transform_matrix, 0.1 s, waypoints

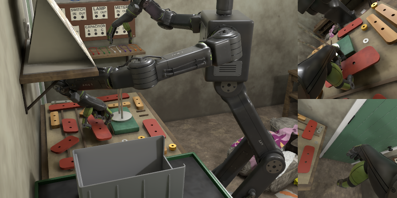R 474 -217 259, 0 0 -100, 100 0 0, 78, tips 15 0 124, 21 93 125, 4 93 125, -12 94 122, -27 95 107. L 509 262 45, -2 0 -100, 90 44 -2, 31, tips 14 -15 112, 15 -79 112, 6 -45 63, -10 -42 57, -22 -42 51. Base. Camera 260 1349 630, 5 -92 -40, -100 -5 -1
right matrix: -0.005 1.000 -0.001 0.474 1.000 0.005 0.001 -0.217 0.001 -0.001 -1.000 0.259; gripper: 0.078; thumb: 0.015 0.000 0.124; index: 0.021 0.093 0.125; middle: 0.004 0.093 0.125; ring: -0.012 0.094 0.122; little: -0.027 0.095 0.107
left matrix: -0.441 0.897 -0.017 0.509 0.897 0.441 -0.002 0.262 0.005 -0.016 -1.000 0.045; gripper: 0.031; thumb: 0.014 -0.015 0.112; index: 0.015 -0.079 0.112; middle: 0.006 -0.045 0.063; ring: -0.010 -0.042 0.057; little: -0.022 -0.042 0.051
base: 0.000 0.000 0.000

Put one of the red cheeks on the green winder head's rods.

right matrix: -0.005 1.000 -0.001 0.474 1.000 0.005 0.000 -0.217 0.000 -0.001 -1.000 0.259; index: 0.021 0.093 0.126; ring: -0.013 0.095 0.122; little: -0.028 0.095 0.107
left matrix: -0.646 0.763 -0.011 0.487 0.763 0.646 -0.009 0.291 0.000 -0.014 -1.000 0.055; gripper: 0.017; thumb: 0.015 -0.026 0.110; index: 0.017 -0.068 0.109; ring: -0.010 -0.041 0.058; little: -0.021 -0.041 0.051
